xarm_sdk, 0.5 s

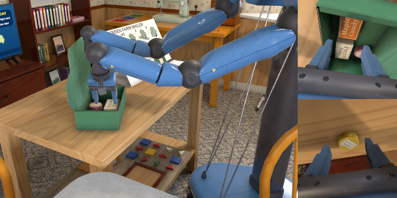R 734 -448 830, 25 -27 -93, 72 69 -1, 71. L 662 -43 858, -12 -35 -93, 95 -31 0, 61. Base. Camera 784 1004 1343, -24 -87 -42, -96 27 -1
right.set_servo_cartesian([733.7, -448.2, 830.0, -179.7, 21.7, 133.9])
right.set_gripper_position(640)
left.set_servo_cartesian([661.6, -42.7, 858.0, -179.7, 21.9, 72.1])
left.set_gripper_position(552)
base.move(0.0, 0.0, 0.0)

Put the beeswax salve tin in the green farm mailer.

right.set_servo_cartesian([746.3, -459.6, 806.3, -180.4, 22.0, 133.8])
left.set_servo_cartesian([661.6, -42.6, 858.1, -179.7, 21.9, 72.1])
